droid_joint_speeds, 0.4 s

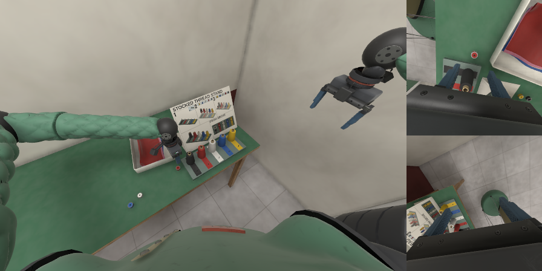R joints 94 99 -82 136 98 -98 110, 442 -514 413, 0 0 -100, -95 -30 0, 110. L joints 78 41 -102 130 69 -80 27, 520 78 138, 0 0 -100, 90 43 0, 64. Torso joints 792. Base. Head -8 50. Camera 135 -13 746, 63 -9 -77, -14 -99 0

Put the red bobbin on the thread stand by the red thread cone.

[0.00, 0.00, 0.00, 0.00, 0.00, 0.00, 0.00, 0.00, -0.20, -0.02, -0.10, -0.14, -0.25, 0.12, -0.04, 0.42, 0.001, 0.000, 0.000, 0.000, 0.00, 0.00]
